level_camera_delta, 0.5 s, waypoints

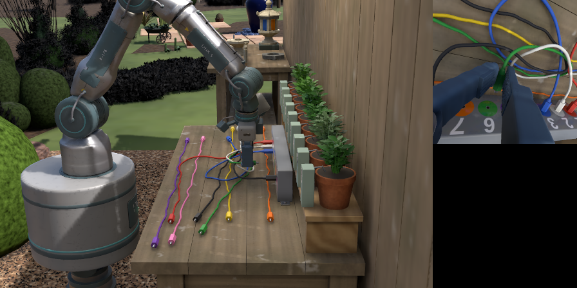R 76 556 1515, 1 97 23, 5 -23 97, 12. Base. Camera 610, -1 31 95, 100 3 0

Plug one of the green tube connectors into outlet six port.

R526508496500500500488 B500500500
